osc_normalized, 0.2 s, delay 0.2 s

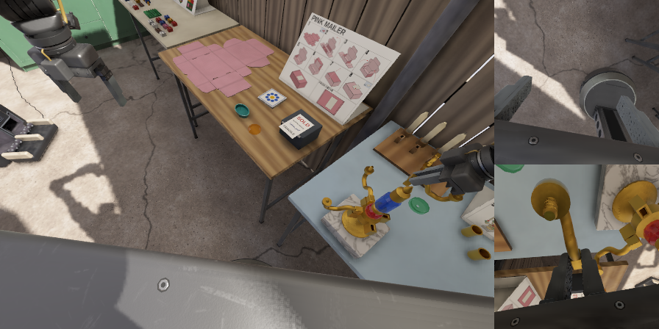R 421 -399 185, 23 30 -93, -81 59 -1, 14. L 474 421 314, 0 0 -100, 0 -100 0, 110. Base. Camera 120 8 636, 54 7 -84, 12 -99 0

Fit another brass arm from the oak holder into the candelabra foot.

[-0.157, 0.103, 0.019, -0.005, 0.002, 0.258, 1.00, 0.000, 0.000, 0.000, 0.000, 0.000, 0.000, -1.00, 0.000, 0.000, 0.000]
